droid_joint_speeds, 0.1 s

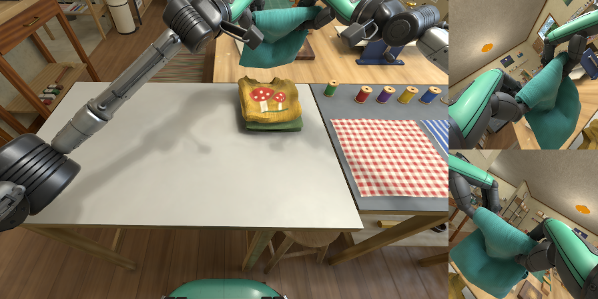R joints 62 56 -48 97 73 -19 0, 664 -174 1102, 62 40 -67, 57 36 74, 4, tips 15 34 125, 22 52 126, 7 53 127, -13 48 122, -28 84 110. L joints 63 18 -49 93 19 -38 32, 655 -74 1103, 62 -40 -68, -56 38 -74, 0, tips 17 -37 124, 22 -55 127, 3 -49 127, -13 -47 122, -27 -49 109. Torso joints 254. Base. Head 0 46. Camera 129 0 1299, 61 0 -79, 0 -100 0

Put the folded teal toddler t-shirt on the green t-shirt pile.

[0.00, 0.02, -0.06, -0.13, 0.44, 0.09, -0.45, 1.00, 0.000, 0.000, 0.000, 0.000, 0.000, 0.000, 0.000, 0.000, 0.000, 0.000, 0.000, 0.000, 0.000, 0.000, 0.000, -0.03, -0.14, -0.03, -0.18, -0.12, 0.10, 0.01, 1.00, 0.000, 0.000, 0.000, 0.000, 0.000, 0.000, 0.000, 0.000, 0.000, 0.000, 0.000, 0.000, 0.000, 0.000, 0.000, 0.000, 0.000, 0.000, 0.00, 0.00, 0.00]
